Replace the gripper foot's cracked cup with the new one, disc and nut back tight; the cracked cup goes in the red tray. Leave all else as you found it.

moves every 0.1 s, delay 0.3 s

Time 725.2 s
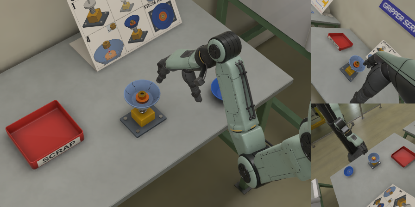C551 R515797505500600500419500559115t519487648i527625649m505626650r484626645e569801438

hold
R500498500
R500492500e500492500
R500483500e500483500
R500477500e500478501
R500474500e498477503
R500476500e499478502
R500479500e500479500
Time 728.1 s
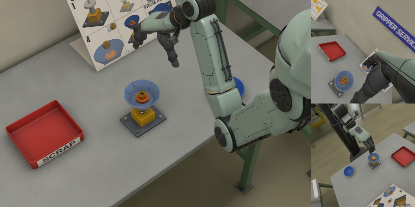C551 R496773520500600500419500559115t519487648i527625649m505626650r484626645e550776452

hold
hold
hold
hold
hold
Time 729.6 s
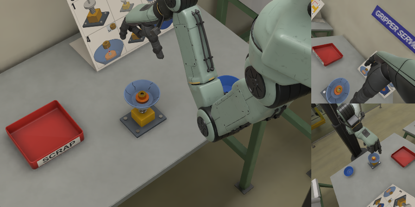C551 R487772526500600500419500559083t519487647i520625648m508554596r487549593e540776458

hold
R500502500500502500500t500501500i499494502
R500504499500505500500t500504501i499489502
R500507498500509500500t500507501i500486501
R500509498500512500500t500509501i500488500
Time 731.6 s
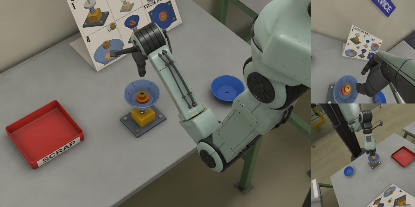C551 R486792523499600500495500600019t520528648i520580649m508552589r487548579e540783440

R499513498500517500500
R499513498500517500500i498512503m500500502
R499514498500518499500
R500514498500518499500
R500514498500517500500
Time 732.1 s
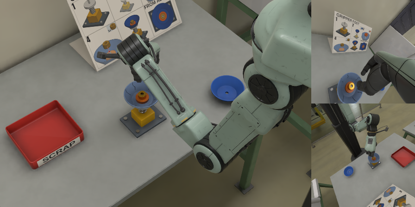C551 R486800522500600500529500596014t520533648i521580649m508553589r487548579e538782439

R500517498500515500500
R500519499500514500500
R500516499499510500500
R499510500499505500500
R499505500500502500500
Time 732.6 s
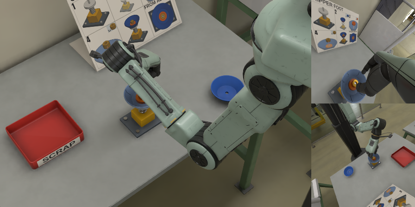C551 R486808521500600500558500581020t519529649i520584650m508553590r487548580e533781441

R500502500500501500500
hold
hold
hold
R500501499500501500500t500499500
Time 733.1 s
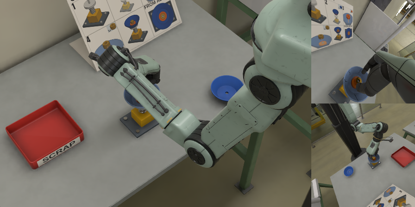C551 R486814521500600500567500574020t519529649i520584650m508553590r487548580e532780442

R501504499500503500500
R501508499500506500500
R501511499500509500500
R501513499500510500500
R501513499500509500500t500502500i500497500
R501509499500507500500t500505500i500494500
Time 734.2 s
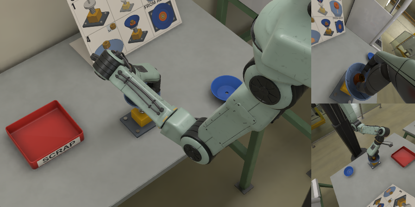C551 R486821520500600500580500560014t519532649i520579650m508553590r487548580e529779444

Rt501509497i502486496m500500497r500501497
Rt501516495i503480494m500499496r500500496
R499500500500497500500t501518495i503479494
R499500500500481500500m500500496r500500497
R499500500500464500500m500500496r500500497
R500500499500458501500m500500496r500500497
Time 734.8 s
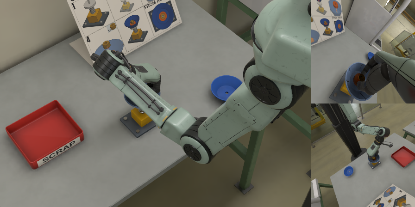C551 R487822520500600500581500559010t520535648i521576650m508553587r487549577e529779444

R500500499500459501500m500500496r500500497
R500500499501461501500m500500496r500501497
R499500499501464501500
R500500499500466501500m500500497r500501497
R500500499500467501500
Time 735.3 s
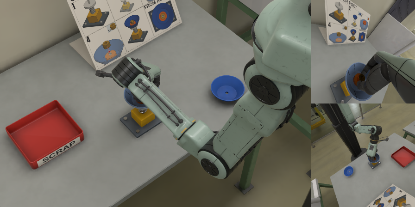C551 R487821520500600499533501594010t520535648i521576650m508552581r487548573e542784434

R500500499500468501500m500501498r500501498
R500500499500469501500
R500500499500469501500m500501499r499502499
R500500499500469500500
R500500499500469500500
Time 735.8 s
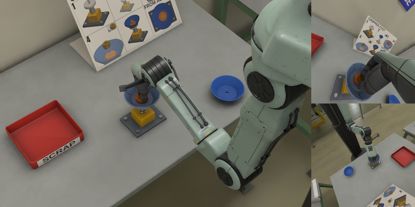C551 R486821520501600500469501595010t520535648i521576650m508553577r487550569e552786428

R500500499500470501500
R500500499499469501500
R500500499499467500500
R500500499500466500500
R500500499500463500500
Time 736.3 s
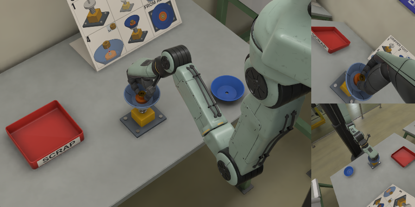C551 R486821520500600501421500562010t519535648i521576650m508554576r486552567e552785431

R500500499499461499500
R500501500499459499500
R500501500499457500500
R501500500499459500500t501510498i502489497
R500500500500465499500t500501500i500499500
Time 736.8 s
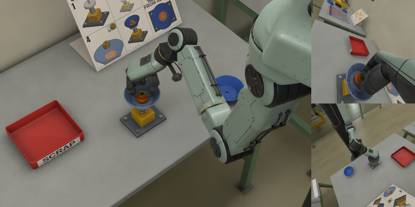C551 R486821520500600501400500497010t519535648i521576650m508554576r486552567e548782447

R500500500500476499500t500499500i500501500
R500500500500489500500
Rt499499500i500501500
hold
Rt499496500i499504500
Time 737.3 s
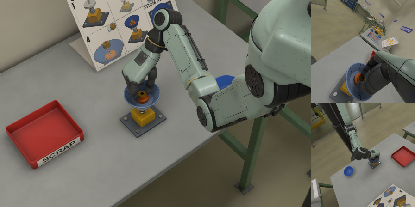C551 R486821520500600500424500434012t519534649i520577651m508554576r486552567e540773465

R500500500t500495500i499505500m500498504r500498505
Rt501496500m500499509r500499506
Rt501499500i500502499m500501507r500499506
R500500500500503500500t501501500i500500499m500500504r501499506
R500500500500520500500m500500503r501499505
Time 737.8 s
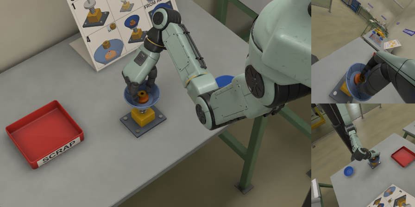C551 R486821520500600500426500433018t518530649i520581651m508553577r486551569e539773466

R500500500500537500500m499500503r500499504
R500500499500544500500r500499503
R500499499500545500500m500500503
R500500499500543500500
R500501500501540501500
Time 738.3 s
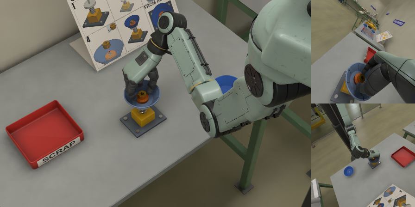C551 R486822520500600500410500457019t520529649i520583650m508552586r487549578e543777459

R500501501501538500500m500500501
R500500500501535500500
R500499500501533500500
R500500500501532500500
R499500500501532500500
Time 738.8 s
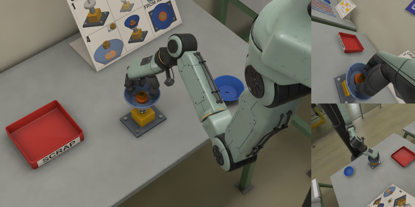C551 R486822520501600499406501534019t520529649i520583650m508552589r487548580e550784439

R499500500501531500500
R500500500501530500500
R500500500501530500500
R500500500501531499500
R499500500500532499500
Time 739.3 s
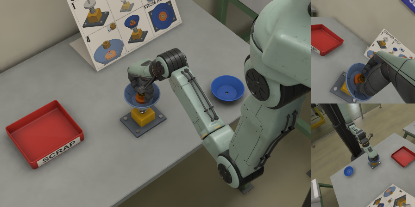C551 R486821520500600499444501583019t520529649i520583650m508552589r487548580e553786429

R499500500500532499500t500502500i500499500
R500500500500534499500t500505500i501496500
R500500500500537499500
R499500500500537499500t500504500i500496500
R499500500500537499500t500504500i500496500
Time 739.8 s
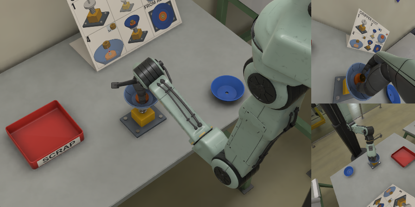C551 R486822520500600500500500600018t520530649i520583650m508552589r487548580e549785430

R499500501499537499500t500499500i500496500
R500500501499530499500t500503499i500497499r500500499
R500500500499500499500t501509498i501492498m500500497r500500497
R500500499499470499500t502515496i502487496m500500496r500500496
R501499499500459500500r500500496
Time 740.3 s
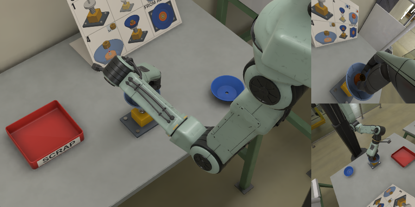C551 R486822520499600500566500575011t519535649i521578650m508552589r487548580e534781440

R501499499500459501500t501515496i502486496m500500496r500500496
R501499500500461501500t500514496m500500496r500500497
R500499500501464500500m500500496r500500497
R500499500501466501500t499514496m500500496r500501497
R501499500500468501500
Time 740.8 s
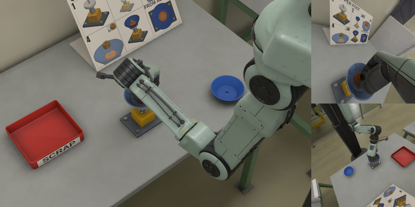C551 R486822520500600499529501596009t521537648i521577650m508552585r487548575e543784434

R501499501500469501500m500500496r500501497
R500500501500470501500
R500499501500470501500
R500499501500469501500m500502499r500501498
R500499501500469501500
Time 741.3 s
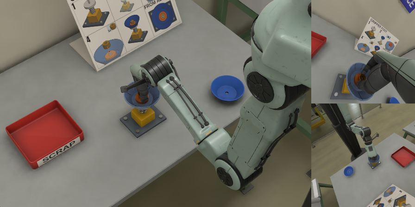C551 R486822520501600499465501594009t520536648i521577650m509553578r487549570e552786428

R500499501500469501500
R500499501500467500500r500501500
R500499501500466500500
R499499501499464501500
R499499501499462500500
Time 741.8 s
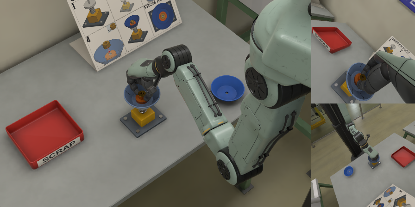C551 R486822520500600500419500559010t520536648i521577650m509554576r487551567e552785432

R499500502499460500500
R499499502499457500500
R499499501499456500500t499511497i501490497
R499499501499461500500t500504499i501497499
R499499501499472500500t499500500i500501500
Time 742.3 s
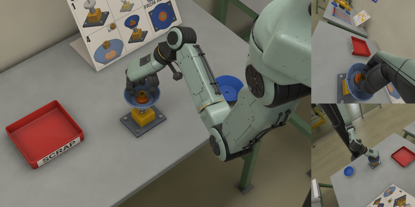C551 R486822520501600501400501493010t520536648i521577649m509554576r487551568e547781449

R499499501499502500500t500499500
R499499500500531500500t499499500
R500499499500542500500i500501500
R501500499500543501500t500498500i499503500
R500500499501542501500t500498500i499504500
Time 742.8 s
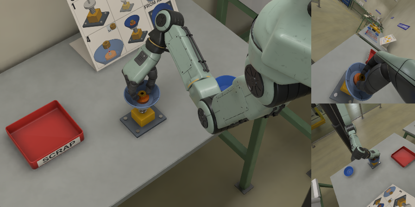C551 R486822520501600500415501447013t521534649i521578650m509554576r487551568e541775462

R499500500501540500500i499502500m500500501r500500501
R500500500500537500500t500498500i500501500m500499506r500498506
R500500500501535500500m500500507r500499506
R500500500501533500500i500501500m499500507r500499507
R500500500501531500500m499500503r500499506
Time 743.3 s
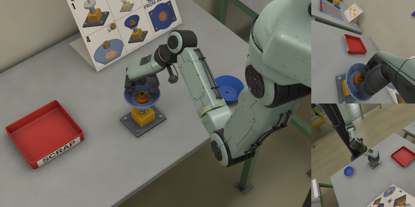C551 R486821520501600500403501523017t520531649i520582650m509554576r487551568e549783441

R500500500501531500500m500500503r500499505
R499500500501530500500m500500503r500499503
R499500500501530500500
R500500500500530500500m500500502
R500500500500530500500m500500502
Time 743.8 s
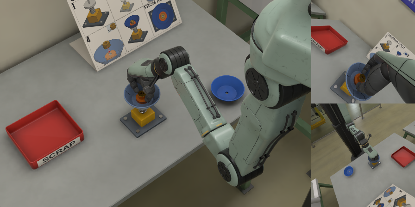C551 R486821520500600499435501576019t520530649i520583650m508554584r487549578e553786430

R499500500501531499500
R499500500500532499500t500502500i500499500m500499502
R500501500500534499500t499505500i500496500
R500500500500536499500
R499500500499537499500t500504500i500496500
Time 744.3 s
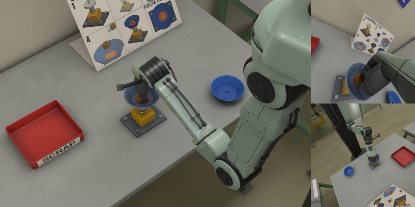C551 R486821520499600500488500599019t520530649i520583650m508553588r487548579e550786429

R499500500499537499500t500499500i500496500
R499500500499538499500i500496500
R500500500499530499500t500503499i500498499
R500500500499499499500t501510498i501493498m500500497r500500498
R500500499499470499500t502515496i502487496m500499496r500500496
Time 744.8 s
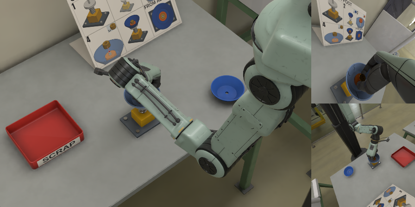C551 R486821520499600500554500584012t519534649i520579650m508552589r487548579e538782437

R501499498500460500500t502515496i502487496m500500496
R502499499500459500500t501514496i502487496m500500496r500500496
R501499500500460500500t499513496m500500496r500500497
R501499500500464501500m500500496r500500497
R501499500501466501500m500500496r500501497
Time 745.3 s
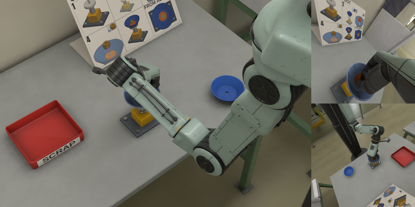C551 R486822520500600500544500590009t521537648i521577649m508552586r487548576e540783436

R501499500501467501500
R501499500500468501500m500500496r500501497
R501499501500469501500
R501499501500469501500t499513497m500501497r500501498
R501499501501470501500
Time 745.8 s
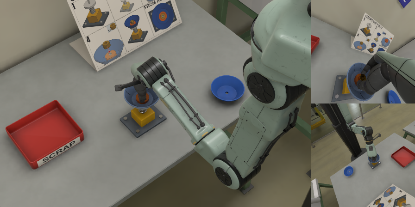C551 R486822520501600500477501597009t521536648i521577649m508552580r487549571e551786428

R501499501501469501500m500501499r500502499
R501499502500468500500
R500499502500467500500
R500499502500466501500
R500499502500464501500
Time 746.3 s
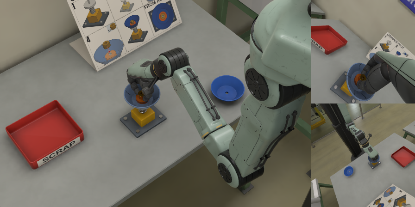C551 R486822520500600500427500568009t520536648i521577649m508554576r487551568e553786430

R500499502500461500500
R500499503499459500500
R499499503499457500500
R499499502500456501500t499510497i502491498
R499499502500461501500t499504499i500497499
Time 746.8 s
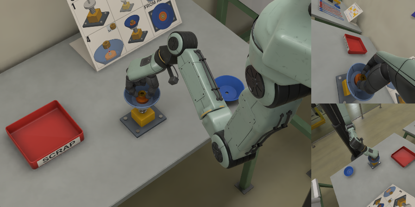C551 R486822519501600501400501508009t520536648i521576649m508554576r487552568e549783444

R498499502499469500500t499500500i499500500
R498498501499482500500t500499500i500501500
Ri500501500
R499499501t499500500
Rt499498500i499503500
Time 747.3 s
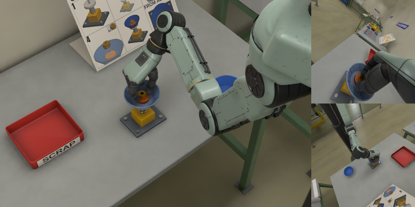C551 R487822520500600500420501440011t521535649i521577649m508554576r487552568e541774464

hold
R499500500500503500500
R500500500500519500500t500498500m500499505r500498504
R500500500500536500500m500498508r500497507
R501500499500543500500t499498500i500501501m500498509r500497508
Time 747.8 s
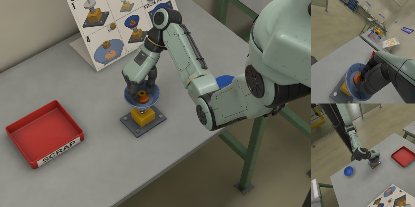C551 R486821520500600500423500436016t520532649i520580649m508554576r487552568e540773465

R501500499501544500500m500498505r500499506
R501500499501542500500i500501500m500500503r500500505
R500500500501539501500m500500503
R500500500501537501500
R500500499501535500500m499501502
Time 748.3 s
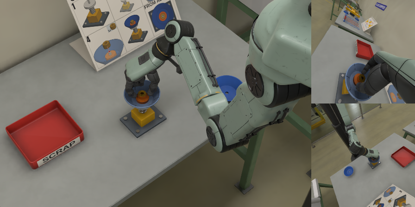C551 R486821520501600499400501492018t520530649i520582650m508551585r487548576e547781450

R500500499501533500500m499501502
R500500500501532500500
R500500500501532500500m500501501
R500500500501531500500m500501501
R500500500501530499500
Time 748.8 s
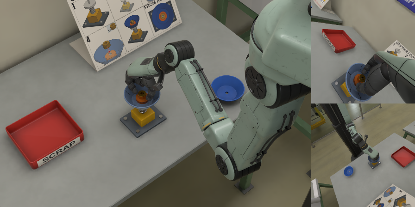C551 R486821520500600499419501558019t520529649i520583650m508551588r487549579e552785433

R500500500501530499500
R500500500500530500500
R500500500500531500500
R500500500500532499500t500503500i500498500
R499500500500534499500t500506500i500496500
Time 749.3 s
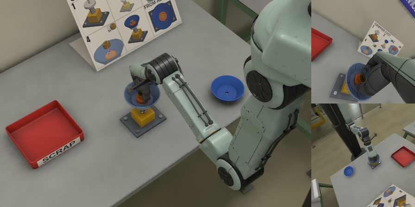C551 R486821520500600500466500594019t520529649i520583650m508552589r487549579e552786428

R499500500500536499500i500496500
R500500500500537499500t500505500i500496500
R500500500500538499500t500505500i500496500
R499500500499538499500t500500499i500495500
R500499501499527499500t501505499i501496499m500500499
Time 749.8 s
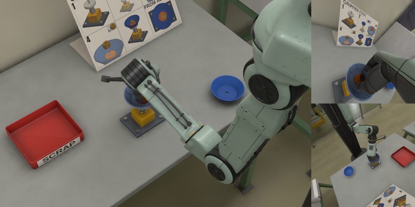C551 R486821520499600500529500596013t520534649i520580650m508552589r487549579e544784433

R500500501499496499500t501511497i501491497m500500497r500500497
R500500499499469499500t502517496i502486496m500500496
R501499499500459500500i502487496m500500496r500500496
R501500499500459500500i502486496m500500496r500500497
R501500500500462500500m500500496r500500497
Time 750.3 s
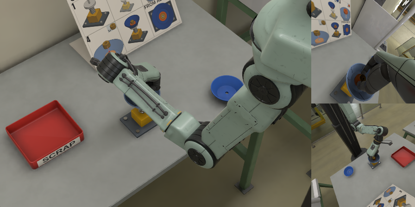C551 R486821520500600500567500574010t519535649i521577650m508553588r487549579e534781440

R500500501500464501500m500500496r500500497
R501499500500466501500m500500496r500500497
R501499500501467501500m500500496r500501497
R500500501501468501500m500500497r500501497
R500499501500469501500m500501497r500501497
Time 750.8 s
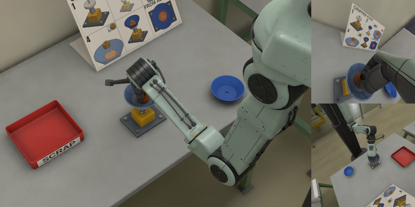C551 R486821520501600499500501600009t520536649i521577650m508553582r487549573e548785430

R500499501500469501500
R500499501500469501500t500515495m500501498r500501498
R500499501500469501500
R500499501500468500500
R500499501500467500500
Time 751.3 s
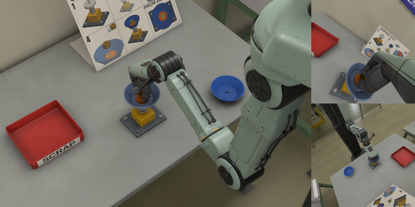C551 R486821520501600500443501582009t520537649i521577650m508554577r487550569e553786429

R499499501500466501500
R499499501499463501500
R499499501499461500500
R499499502500459500500
R499499501499457500500
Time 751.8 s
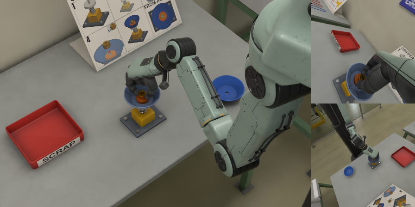C551 R486821520501600501406500534010t520536648i521577650m508554576r487551567e551784438

R499499501499457500500t500510498i502491498r500501500
R499499501499463501500t500502500i500498500r500501500
R499499501499478501500t499500500i500501500r500499500
R499499501500508500500t499500500r500499500
R499499500500533500500t499500500i500501500
